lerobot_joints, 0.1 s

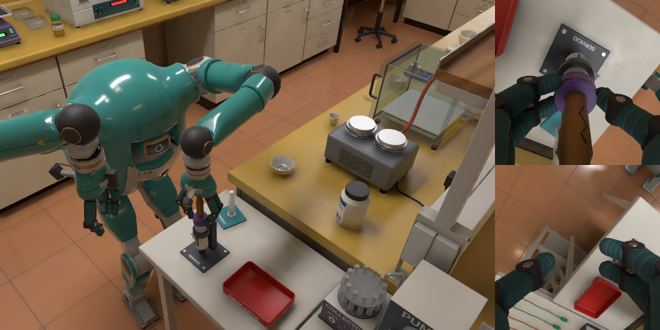R joints 146 89 -89 97 118 -108 -90, 462 -317 303, 0 1 -100, -66 75 0, 39, tips 0 -29 145, 12 27 147, -12 27 147. L joints 137 31 -86 82 -68 85 -71, 470 -82 156, 0 -1 -100, -87 -49 0, 28, tips 0 23 145, 12 -22 146, -12 -23 146. Torso joints 379. Base. Camera 1100 -540 968, -55 54 -64, 68 73 3
{"right_j1.pos": 146.2, "right_j2.pos": 88.9, "right_j3.pos": -88.9, "right_j4.pos": 96.6, "right_j5.pos": 117.5, "right_j6.pos": -108.1, "right_j7.pos": -89.8, "right_grip.pos": 31, "right_thumb_x.pos": 0.0, "right_thumb_y.pos": -28.8, "right_thumb_z.pos": 145.4, "right_index_x.pos": 11.5, "right_index_y.pos": 27.3, "right_index_z.pos": 146.7, "right_middle_x.pos": -11.5, "right_middle_y.pos": 27.4, "right_middle_z.pos": 146.7, "left_j1.pos": 136.6, "left_j2.pos": 30.5, "left_j3.pos": -86.3, "left_j4.pos": 82.5, "left_j5.pos": -67.7, "left_j6.pos": 85.2, "left_j7.pos": -71.4, "left_grip.pos": 22, "left_thumb_x.pos": 0.0, "left_thumb_y.pos": 22.8, "left_thumb_z.pos": 144.9, "left_index_x.pos": 11.5, "left_index_y.pos": -21.6, "left_index_z.pos": 146.3, "left_middle_x.pos": -11.5, "left_middle_y.pos": -22.9, "left_middle_z.pos": 146.5, "t1.pos": 379.3, "forward.pos": 0.0, "left.pos": 0.0, "turn_left.pos": 0.0}

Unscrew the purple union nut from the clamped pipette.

{"right_j1.pos": 146.3, "right_j2.pos": 88.9, "right_j3.pos": -88.8, "right_j4.pos": 96.8, "right_j5.pos": 117.6, "right_j6.pos": -108.1, "right_j7.pos": -89.7, "right_grip.pos": 32, "right_thumb_x.pos": 0.0, "right_thumb_y.pos": -29.2, "right_thumb_z.pos": 145.8, "right_index_x.pos": 11.5, "right_index_y.pos": 27.7, "right_index_z.pos": 146.8, "right_middle_x.pos": -11.5, "right_middle_y.pos": 27.7, "right_middle_z.pos": 146.8, "left_j1.pos": 139.0, "left_j2.pos": 30.9, "left_j3.pos": -89.3, "left_j4.pos": 82.7, "left_j5.pos": -65.2, "left_j6.pos": 83.2, "left_j7.pos": -43.7, "left_grip.pos": 11, "left_thumb_x.pos": 0.0, "left_thumb_y.pos": 3.6, "left_thumb_z.pos": 137.1, "left_index_x.pos": 11.5, "left_index_y.pos": -6.3, "left_index_z.pos": 141.2, "left_middle_x.pos": -11.5, "left_middle_y.pos": -5.6, "left_middle_z.pos": 140.5, "t1.pos": 379.0, "forward.pos": -0.1, "left.pos": 0.1, "turn_left.pos": 0.0}
